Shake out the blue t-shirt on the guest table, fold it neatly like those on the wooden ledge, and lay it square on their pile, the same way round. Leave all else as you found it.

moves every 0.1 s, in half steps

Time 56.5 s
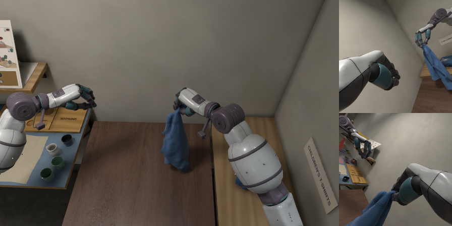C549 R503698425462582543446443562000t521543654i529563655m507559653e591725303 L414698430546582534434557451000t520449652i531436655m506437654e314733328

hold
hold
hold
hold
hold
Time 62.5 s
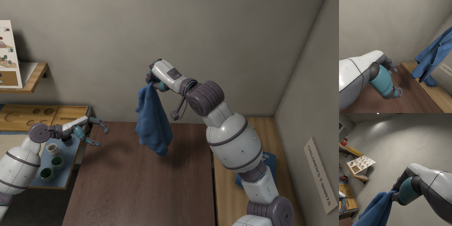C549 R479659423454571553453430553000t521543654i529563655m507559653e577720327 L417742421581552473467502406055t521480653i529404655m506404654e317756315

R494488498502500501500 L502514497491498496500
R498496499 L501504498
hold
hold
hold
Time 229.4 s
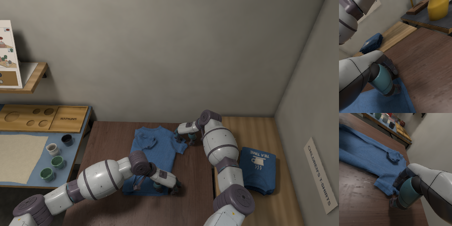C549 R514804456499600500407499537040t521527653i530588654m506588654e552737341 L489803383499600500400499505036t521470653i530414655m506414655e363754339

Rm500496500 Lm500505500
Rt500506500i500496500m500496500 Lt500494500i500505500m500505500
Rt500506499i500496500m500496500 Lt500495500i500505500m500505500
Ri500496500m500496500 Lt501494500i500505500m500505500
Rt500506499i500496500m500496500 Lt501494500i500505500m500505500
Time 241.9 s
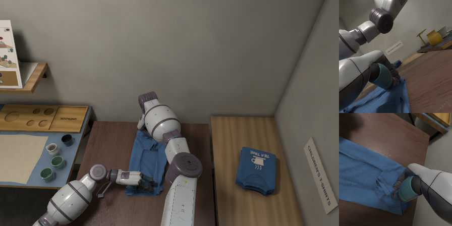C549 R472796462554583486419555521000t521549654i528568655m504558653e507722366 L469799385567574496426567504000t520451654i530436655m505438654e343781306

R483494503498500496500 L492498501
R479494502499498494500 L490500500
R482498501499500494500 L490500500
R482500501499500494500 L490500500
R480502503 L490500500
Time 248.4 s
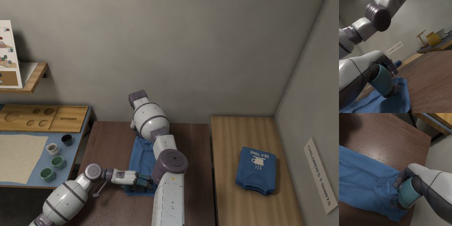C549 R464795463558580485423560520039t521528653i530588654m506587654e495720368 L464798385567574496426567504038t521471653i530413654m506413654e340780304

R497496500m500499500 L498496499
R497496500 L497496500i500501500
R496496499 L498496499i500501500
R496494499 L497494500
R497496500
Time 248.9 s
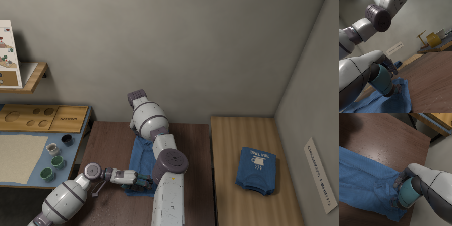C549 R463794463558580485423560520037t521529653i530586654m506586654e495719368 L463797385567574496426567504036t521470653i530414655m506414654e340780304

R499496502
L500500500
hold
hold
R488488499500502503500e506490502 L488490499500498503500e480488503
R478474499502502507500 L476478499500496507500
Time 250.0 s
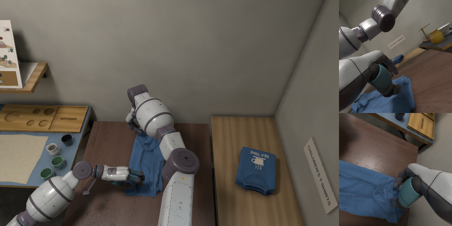C549 R458783461547587485418549529037t521529653i530586654m506586654e507718367 L453788385554584503416554493036t521470653i530414655m506414654e324770306

R534466468506516519500 L478468496496476519500
R541472458507516518500 L480474497497476518500
R540476455505516516500 L482476497497476518500
R540482452504516518500e601518458 L485480497497476518500
R538484456504516518500 L487484498496474519500
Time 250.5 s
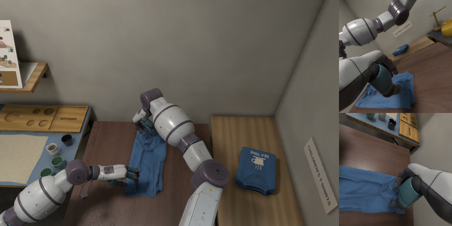C549 R466776451531594486416534543037t521529653i530586654m506586654e534724358 L447782385538592510412539473036t521470653i530414655m506414654e315761307

R535490456505516516500 L490488497494474518500
R531492458507518515500 L490490497492474514500
R528492459508518513500 L490490500491474513500
R526494457508518513500 L490490500491474513500
R526496455508518513500 L492492501492474514500e511494516
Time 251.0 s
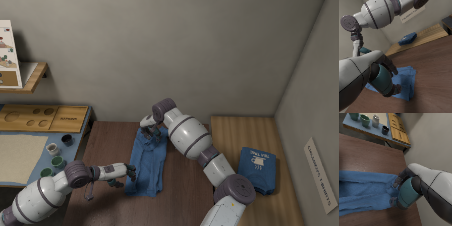C549 R473773440517598489421520558037t521529653i530586654m506586654e554728345 L443779385523597510417525450036t521470653i530414655m506414654e315760309

R528496456508518513500 L492494501492472514500
R526494455508518513500 L493494502491472516500
R523498455508518513500 L494496501492474514500
R518500461507514510500 L497498500493480512500
R511500471504510508500 L500500500494484508500
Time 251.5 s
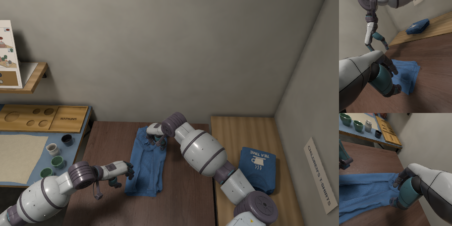C549 R479772429506600495430507571037t521529653i530586654m506586654e569730330 L441778385509599507428512431036t521470653i530414655m506414654e319760313

R506500485 L499500502496492505500
L499500502
R500500500500500500500
R497500500e503492502
Re503492502
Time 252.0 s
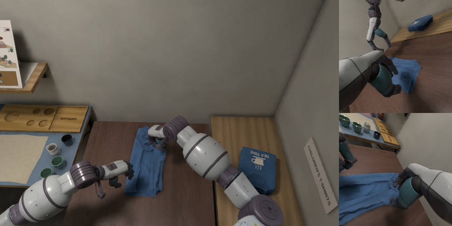C549 R479772427504600496431505572037t521529653i530586654m506586654e572730328 L441778385507600506431509429036t521470653i530414655m506414654e321760314

R500500500
hold
Re506480502
Re514460505
Re514450508
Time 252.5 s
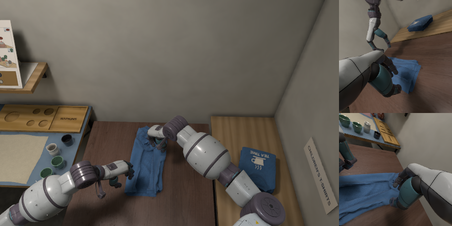C549 R479772427504600496431505572037t521529653i530586654m506586654e573726329 L441778385507600506430509429036t521470653i530414655m506414654e321759314

R500500500e514452508
Re511452508
Re510452507
Re507454508
Re507454508
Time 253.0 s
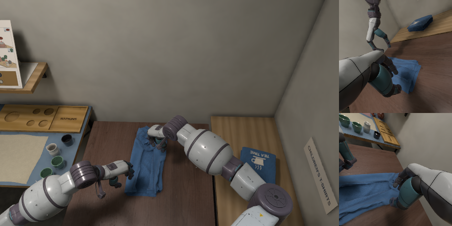C549 R479772427504600496431506572037t521529653i530586654m506586654e576713331 L441778385507600506430509429036t521470653i530414655m506414654e321759314

Re508452506
Re505454506
R500498500e502456507
Re502454507
Re498456509
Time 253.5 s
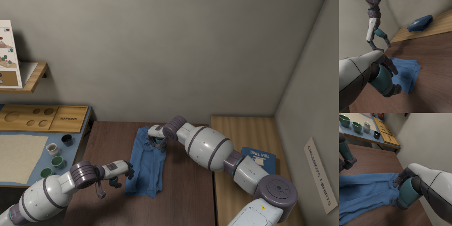C549 R479772427504600496431505572037t521529653i530586654m506586654e577702333 L441778385507600506430509429036t521470653i530414655m506414654e321760314

Re496456509
Re497456508
Re497456508
Re494464508
hold
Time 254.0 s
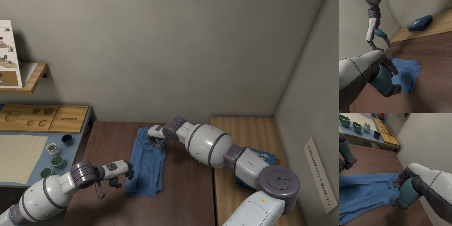C549 R479772427504600496431505572037t521529653i530586654m506586654e576691334 L441778385507600506430509429036t521470653i530414655m506414654e321760314

hold
hold
hold
hold
R497498500 L498500499
R494500501 L496500499500498500500 B500500498
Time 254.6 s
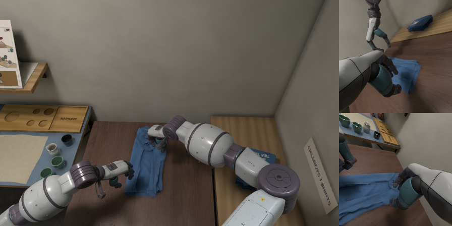C549 R479772427504600496431505572037t521529653i530586654m506586654e576690335 L441778385507600506430509429036t521470653i530414655m506414654e321759314

R487500501500498500500 L491500498 B501500495
R482500501500496500500 L487500498500498500500 B501501493
R475500504500496500500 L481502499500496500500 B501501491
R469500505500496500500 L475502497500494500500 B501501489
R465500504500494500500 L471500496500494500500 B502501487
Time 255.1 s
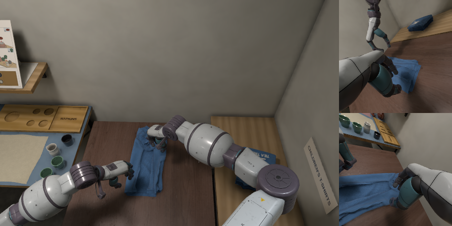C549 R479772427504600496431505572037t521529653i530586654m506586654e576691334 L441778385507600506431509428036t521470653i530414655m506414654e320759315

R460500503500494500500 L471500496499494502500 B502501485
R456502505500494500500e473496527 L467500498499494502500 B502502483
R452500504500492500500e471494529 L464500496500492500500 B502502481
R448500504500492500500e471498529 L458500494500492500500 B503502480
R442498504500490500500e467502531 L456500492500492500500 B503502479
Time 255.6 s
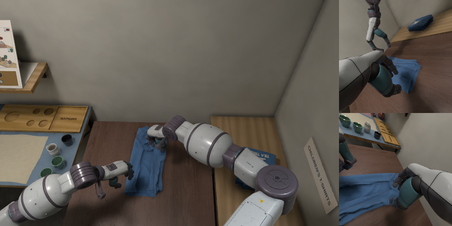C549 R479772426504600496431506572037t521529653i530586654m506586654e575690334 L440778385507600506431509428036t521470653i530414655m506414654e318759319

R441498506500490500500e467502531 L455498494500492500500 B503502478
R438500507500490500500e463500533 L452500494500490500500e461486472 B503502476
R435502504500490500500 L452504492499490502500 B503502475
R435498507502490501500 L450498493500490500500 B503502475
R434502506500490500500 L450502493500490500500 B504502475
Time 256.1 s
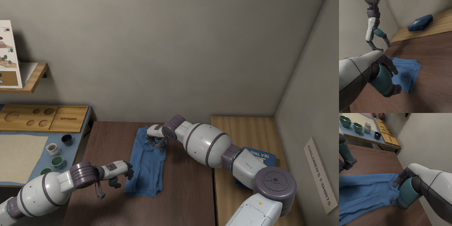C549 R478772427504600496430506572037t521529653i530586654m506586654e573691333 L440778385506600506431509428036t521470653i530414655m506414654e314756324

R434502506500490500500e462500534 L450500493500490500500 B504502475
R434500506500490500500 L450500493500490500500 B503502475
R436500505500490500500 L450500493500490500500 B503502475
R435496504500490500500 L452498492500490500500 B503502476
R438500504500492500500e462500532 L453500493499490502500 B503502476
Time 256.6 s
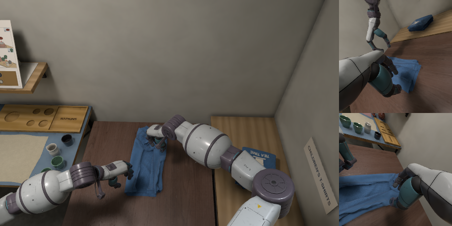C549 R478772427504600496430506572037t521529653i530586654m506586654e572692331 L440778385507600506431509428036t521470653i530414655m506414654e311753329

R441502506500492500500e467498528 L455502494499490502500 B503502477
R444500506502492501500e467500528 L456500495500492500500 B503502478
R446504502500492500500 L458502494500492500500 B503502480
R452498504500492500500 L462498494500492500500 B503502482
R455500504500492500500 L468500493500492500500 B502501483
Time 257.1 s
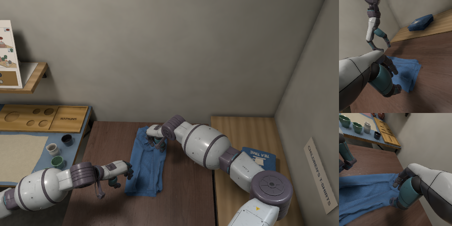C549 R478772427504600496431506572037t521529653i530586654m506586654e570692330 L440778385506600506431509428036t521470653i530414655m506414654e309749333

R461500506502494501500 L471500496500494500500 B502501484
R465498504502494501500 L475502497500496500500 B502501486
R472500501500496500500e485496514 L478500496500496500500 B501501489
R476500502500496500500 L481500499500496500500e483484493 B501501491
R482500501 L485500497 B501501493
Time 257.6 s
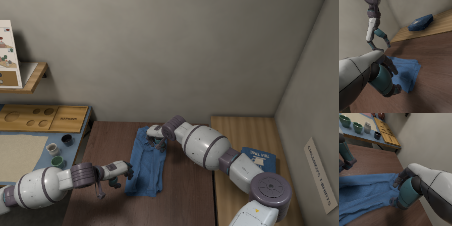C549 R478772427504600496431506572037t521529653i530586654m506586654e569693329 L440779385507600506431509428036t521470653i530414655m506414654e307746336

R489498502500498500500 L490498500500498500500 B501501495
hold
R497500500
hold
hold
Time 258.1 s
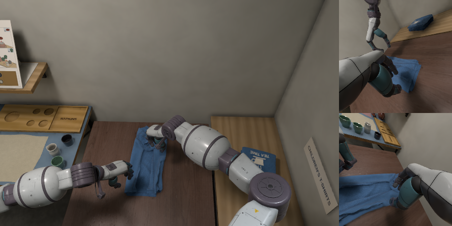C549 R478772427504600496431506572037t521529653i530586654m506586654e569693329 L440778385507600506431509428036t521470653i530414655m506414654e307744337

hold
R500500497
R502500484500504500500 L503500500500498500500
R502502467502508501500 L506500499499496502500
R503504445503512502500 L508502496499494502500
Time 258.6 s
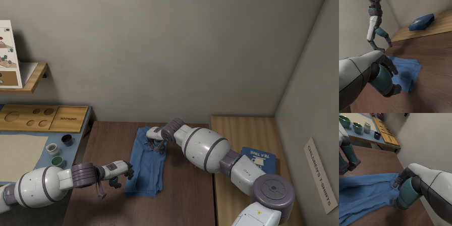C549 R478772422503600497433505574037t521529653i530586654m506586654e571692327 L440778385506600505432508427036t521470653i530414655m506414654e308745337

R502508430503514502500 L510502497499490502500
R503512425503516502500e537496463 L510504497499490502500
R501514428503516502500e533500465 L510506497499490502500
R498516432502516504500e531512465 L507510498498490503500
R497520433500516503500e531518465 L507512498498490503500
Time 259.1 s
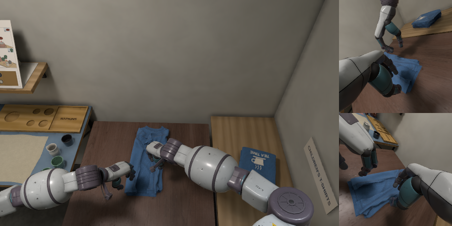C549 R478776404500600499445501583037t521529653i530586654m506586654e581693317 L443780384504600504439506421036t521470653i530414655m506414654e312749338

R497524436502514501500 L508512499498490503500
R496528438502514501500 L506516499498488503500
R495538436500514500500 L506524499498488503500
R493546438500514500500 L504534501498488503500
R495556446500512500500e509540482 L504542501495490504500
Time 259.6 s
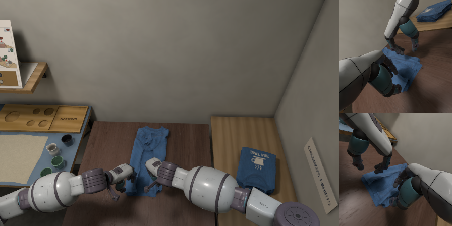C549 R476785388500600501456499590037t521529653i530586654m506586654e586702310 L444786384501600502447502415036t521470653i530414655m506414654e317755339

R496560458500512500500 L504546501496490502500
R496562475498510499500 L502554501498490503500
R498564486498508499500 L500560500499492502500
R498556496 L500552500
R500544497500502500500 L500542500500498500500e497508488
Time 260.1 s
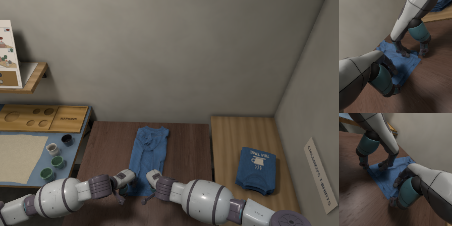C549 R476800383500600500462500593037t521529653i530586654m506586654e585713307 L444800384500600500453500412036t521470653i530414655m506414654e320761335

R500522500 L500524500
hold
hold
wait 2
R495504496 L502504501
R492508494 L503508500
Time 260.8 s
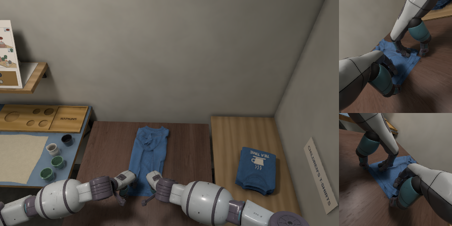C549 R475801383500600500463500593037t521529653i530586654m506586654e584715307 L444802384500600500453500412036t521470653i530414655m506414654e320761334

hold
R496502499
hold
hold
hold
R500504500 L500504500
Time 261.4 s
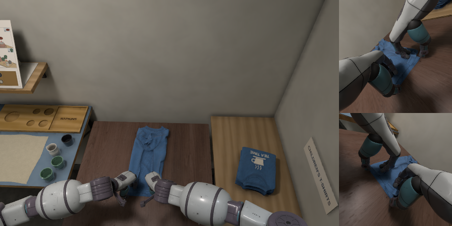C549 R474802382500600500462500593037t521529653i530586654m506586654e584716308 L445803384500600500453500412036t521470653i530414655m506414654e320761334

R500506500 L500506500
R500506500 L500508500
R500506500 L500508500
hold
R500506500 Lm500499501
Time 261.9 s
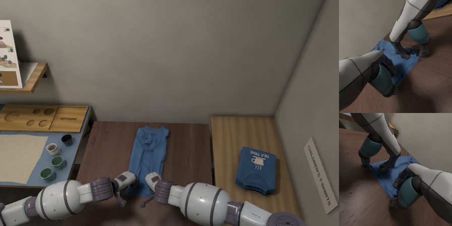C549 R474803382500600501462500593037t521529653i530586654m506586654e584717308 L445803384500600500453500412036t521470653i530414654m506414654e320762334

Ri500500501
hold
hold
Rm500501501
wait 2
Rt500503500i500495500m500498501 Lt500497500i500503500m500503500
Rt500505500i500494499m500496500 L500508500t500496500i500505500m500505500
Ri500493499m500495500
Rt500504500i500494500m500495500 Lt500497500i500505500m500505500
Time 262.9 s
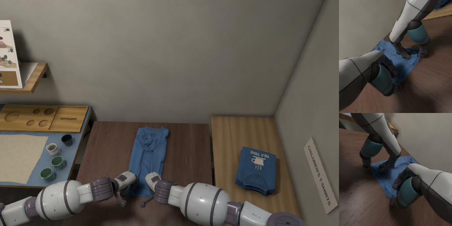C549 R474803383500600501462499593027t521534653i530580654m506582654e584717308 L445803384500600501453501412028t522467653i530418655m506419654e320762334

Rt500504500m500496500 Lt500497500i500505500m500504500
R503506500i500495500m500496500 Lt500497500i500505500m500504500
Rt500504500i500494499m500496500 L498506499t500497500i500505500m500504500
R501508498t500504500i500494500m500496501 Lt500497500i500505500m500504500
Rt500504500i500495500m500497501 L498508499t500496500i500505500m500504500
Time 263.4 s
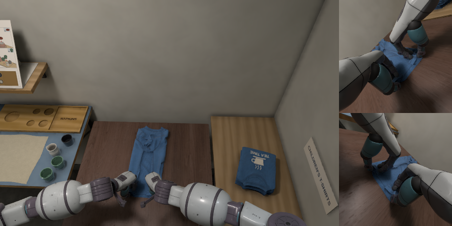C549 R474803383500600501462499593015t522539653i530573655m506575654e584717307 L445803384500600500453501412018t522463653i530424655m506424654e320762334

Rt500504500i500495500m500496501 Li500506500m500504500
Rt500504500i500493499m500496500 Lt500496500i500506500m500504500
Rt500504500m500496500 Lt499496500i500506499m500504500
R503506500t499505500i500494499m500496500 Lt499496500i500507499m500504500
R503506500t499505500i500495500m500496501 L498506499t500496500i500506499m500504500
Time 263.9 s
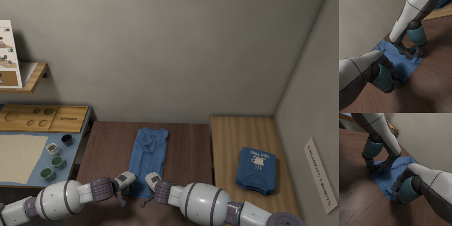C549 R474803383500600501462499593003t522545653i530566655m506569654e584717308 L445803384500600500453501412006t521458653i530432655m506430654e320762334

R503508500t500505500i500495500m500496501 L498506499t500496500i500505500m500504500
Rt500506500i500494500m500496501 Lt500495500i500505500m500504500
R501508498t500507499m500498500 Lt500495500i500506500m500505500
Rt500504499 L500508500t500494500i500506499m500505500
Rt501517495i499488496m500495498 Lt500497500m500506500
